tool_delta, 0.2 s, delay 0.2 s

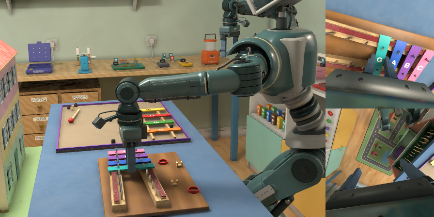R 297 277 1951, 0 100 0, -55 0 -84, 110. L -95 458 1096, -1 100 0, -19 0 98, 25. Base. Camera 505, 0 26 96, 100 2 0

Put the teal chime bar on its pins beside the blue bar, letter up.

L500500500500500500515 B500500500
